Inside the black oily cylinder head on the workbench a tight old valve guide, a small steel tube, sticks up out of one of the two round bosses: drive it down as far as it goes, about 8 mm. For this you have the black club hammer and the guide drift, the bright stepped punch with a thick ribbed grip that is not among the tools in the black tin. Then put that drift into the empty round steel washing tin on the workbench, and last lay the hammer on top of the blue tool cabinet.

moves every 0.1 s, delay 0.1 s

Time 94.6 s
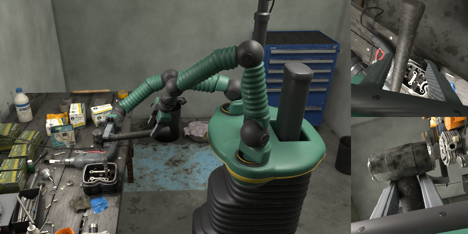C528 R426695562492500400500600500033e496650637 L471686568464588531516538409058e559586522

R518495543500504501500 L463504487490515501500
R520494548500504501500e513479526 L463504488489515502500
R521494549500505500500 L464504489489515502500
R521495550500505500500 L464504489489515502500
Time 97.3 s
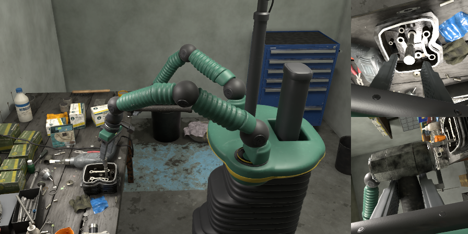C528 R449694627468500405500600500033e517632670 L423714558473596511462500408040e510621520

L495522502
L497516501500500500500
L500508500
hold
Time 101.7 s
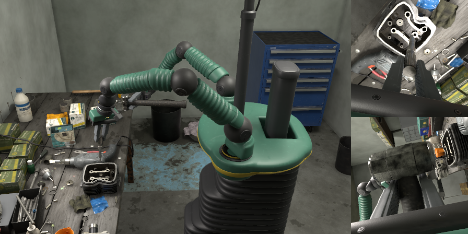C528 R440693649460501408500600501033e512633687 L416690562474596514419486443020e504607521

B536472469
B540469466
B543466463
B546464460
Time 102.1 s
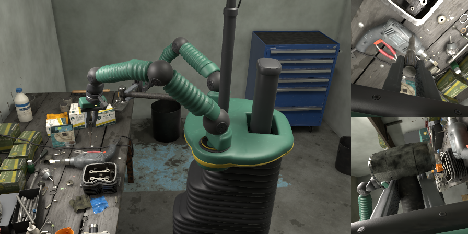C528 R431693676450501413500600501033e506633707 L399690592476596516413486452020e482607543

B548462458
B550460456
B552458454
B554456452
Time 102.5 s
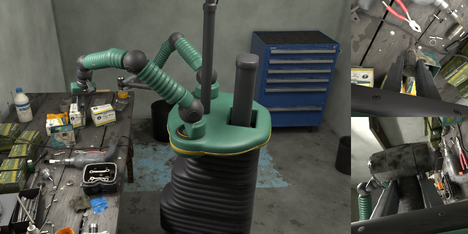C528 R424693714439501420500600501033e503633734 L381690635478596519408486464020e457606575

B555455451
B556455450
B557454450
B557454449
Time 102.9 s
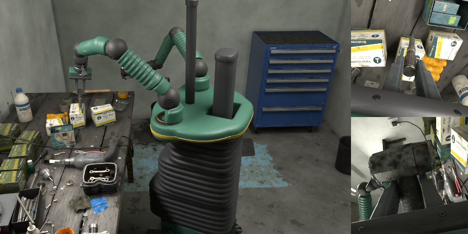C528 R422694757428501431500600500033e503632765 L367691685482596522403486478020e434606614

B557453449
B557454449
B557454450
B556455451
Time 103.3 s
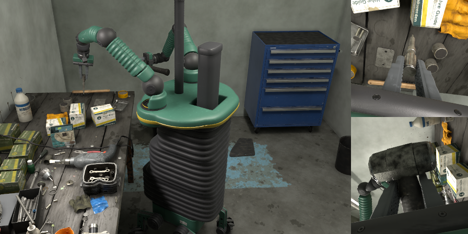C528 R428694801418500443500600500033e509632795 L362690738485596525401486494020e417606658

B555455452
B553457452
B552459454
B550461456
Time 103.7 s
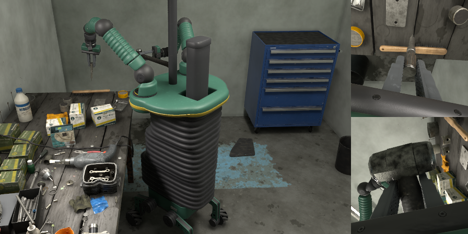C528 R439694841411500455500600500033e518632823 L365691788489596527401486508020e407606701

B547462458
B544464461
B542467464
B539470466
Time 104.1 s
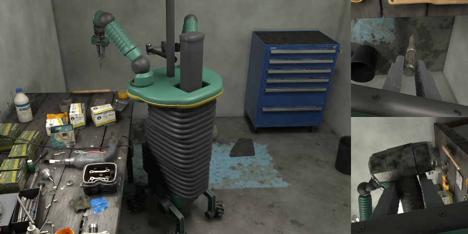C528 R452694872406500466500600500033e529632846 L373690829492596528403486520020e404606737

B536472469
B532475472
L500497496 B528478475
B524481478
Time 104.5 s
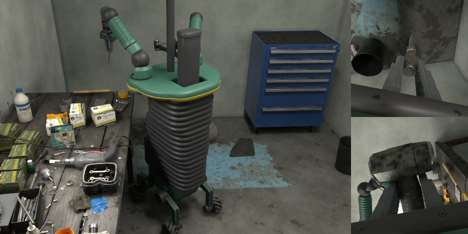C528 R464694894403500474500600500033e538632861 L381691858495596528405486528020e404606763

B520484482
B516488486
B512491490
B508495494
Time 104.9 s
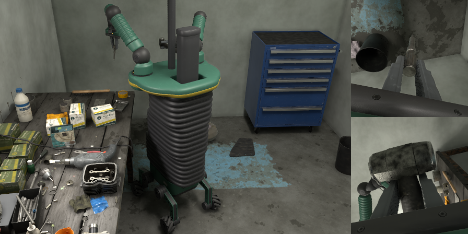C528 R471694905402500479500600500033e543632868 L387690873496596529406486533020e405606777

hold
hold
hold
hold
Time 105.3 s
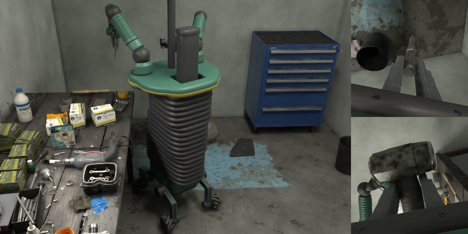C528 R471693905402500479500600500033e543632869 L387690873496596529407486533020e405606778

hold
hold
L497498494500501501500
L491499488499502501500
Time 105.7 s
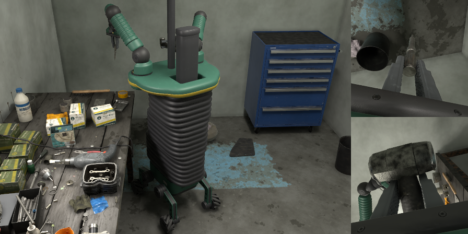C528 R471694906402500479500600500033e544633869 L386691873496596529407486533020e405606778

L482499479497504502500
R499495496 L474501472496506503500
L466502465495507505500
L462503461494508505500
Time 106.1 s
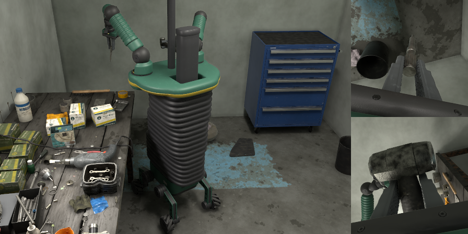C528 R471694905402500479500600500033e544632869 L376692864493597524410484541020e402606773

L461503459494509505500
L460503458494509506500
L460503458493509506500
L460503459493509506500e488505487
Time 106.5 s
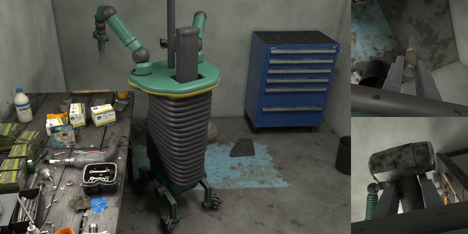C528 R471693905402500479500600500033e544632869 L360694847489598516418481554020e399605766

L460503459493509505500
L460503459494509505500
L460502459494509506500
L460502459494509506500
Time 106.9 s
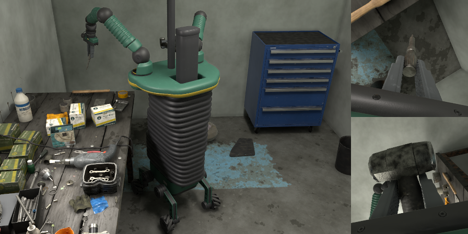C528 R471694905402500479500600500033e544632869 L343696831483598509428481567020e395607760

L460502459494509506500
L460503460494509506500
L460503460493509506500
L460503459493509506500
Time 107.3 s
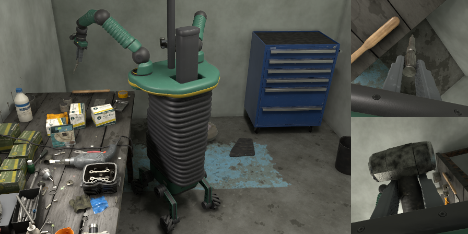C528 R471694905402500479500600500033e544632869 L326698815476597503439483577020e391609755

L460502459494509506500e488511487
L460502459494509506500
L460502460494509506500
L461502460494509506500
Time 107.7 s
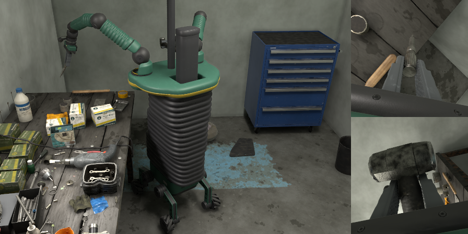C528 R471693905402500479500600500033e544632869 L309700799468595497451486586020e387613750

L461503460494509506500
L460502461494509506500
L460502460494509506500
L460502460494509506500
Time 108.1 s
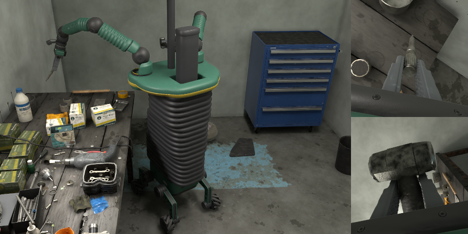C528 R471693905402500479500600500033e544632869 L292702783461592494464491593020e383619745

L461502461494509507500
L462502462494509507500e488521489
L465501465494508506500
L470500470495507505500
